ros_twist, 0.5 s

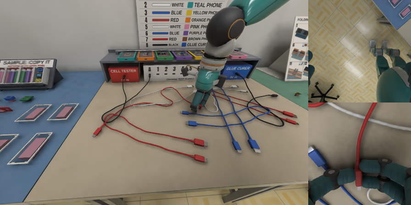R 251 -372 4, -1 -1 -100, 11 -99 0, 3, tips 0 -12 129, 12 8 130, -12 8 130. L 346 331 490, 0 0 -100, 0 -100 0, 126, tips 0 75 145, 12 -74 147, -12 -74 147. Base. Head -46 39. Camera 168 -61 255, 54 -56 -63, -72 -70 0

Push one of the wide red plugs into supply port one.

right_twist: {linear: {x: 0.000, y: 0.001, z: 0.000}, angular: {x: 0.00, y: 0.00, z: 0.00}}
right_gripper: {position: 0.013}
right_thumb: {thumb_x: 0.000, thumb_y: -0.037, thumb_z: 0.019}
right_index: {index_x: 0.000, index_y: 0.031, index_z: 0.011}
right_middle: {middle_x: 0.000, middle_y: 0.031, middle_z: 0.011}
left_twist: {linear: {x: 0.000, y: 0.000, z: 0.000}, angular: {x: 0.00, y: 0.00, z: 0.00}}
left_gripper: {position: 0.126}
left_thumb: {thumb_x: 0.000, thumb_y: 0.000, thumb_z: 0.000}
left_index: {index_x: 0.000, index_y: 0.000, index_z: 0.000}
left_middle: {middle_x: 0.000, middle_y: 0.000, middle_z: 0.000}
cmd_vel: {linear: {x: 0.000, y: 0.000}, angular: {z: 0.000}}
head: {pan: 0.00, tilt: 0.00}
